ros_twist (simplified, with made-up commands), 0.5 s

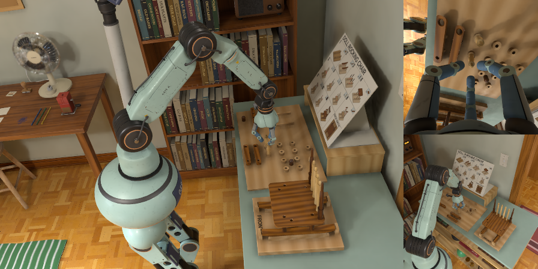R 465 189 104, 0 1 -100, 99 -13 0, 29, tips 0 -22 147, 19 11 146, -19 11 146. Base. Camera 379 -1042 1165, -11 77 -63, 99 2 -15

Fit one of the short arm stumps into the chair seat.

twist: {linear: {x: 0.001, y: 0.001, z: -0.039}, angular: {x: 0.00, y: 0.00, z: 0.00}}
gripper: {position: 0.029}
thumb: {thumb_x: 0.000, thumb_y: 0.000, thumb_z: 0.000}
index: {index_x: 0.000, index_y: 0.000, index_z: 0.000}
middle: {middle_x: 0.000, middle_y: 0.000, middle_z: 0.000}
cmd_vel: {linear: {x: 0.000, y: 0.000}, angular: {z: 0.000}}
